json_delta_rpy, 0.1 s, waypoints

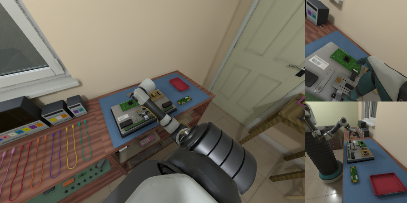R 478 -365 179, 0 0 -100, 97 -25 0, 96, tips 15 -12 123, 23 106 124, 6 106 125, -10 40 66, -21 39 60. Base. Head -46 46. Camera 51 -62 713, 48 -50 -72, -72 -70 0

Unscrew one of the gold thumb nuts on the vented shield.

{"arm": {"position": {"x": -0.2, "y": 7.9, "z": -20.7}, "rotation": {"roll": -0.2, "pitch": -0.2, "yaw": 0.0}, "grip": 0.85, "thumb": {"thumb_x": 0.0, "thumb_y": 12.0, "thumb_z": 1.0}, "index": {"index_x": 1.0, "index_y": -15.0, "index_z": 1.0}, "middle": {"middle_x": 0.0, "middle_y": -12.0, "middle_z": 0.0}, "ring": {"ring_x": -0.1, "ring_y": 0.0, "ring_z": 0.2}, "little": {"little_x": -0.2, "little_y": 0.1, "little_z": 0.1}}, "base": {"forward": 0.0, "left": -0.3, "turn_left": 0.0}, "head": {"pan": 0.8, "tilt": -0.1}}
